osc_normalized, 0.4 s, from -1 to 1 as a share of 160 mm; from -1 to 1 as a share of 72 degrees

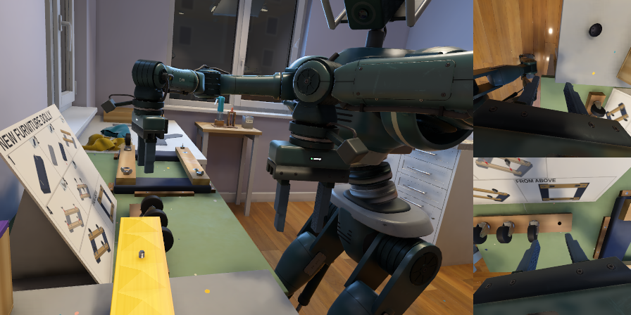R 523 -106 153, 0 -1 -100, 22 -98 1, 50. L 314 262 170, 0 1 -100, 99 -15 0, 49. Base. Camera 563 661 370, -32 -92 -23, -95 30 11

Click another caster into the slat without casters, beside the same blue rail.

[-0.013, 0.283, -0.141, 0.005, -0.001, -0.139, 0.08, 0.000, 0.000, 0.000, 0.000, 0.000, 0.000, 0.11, 0.000, 0.000, 0.000]
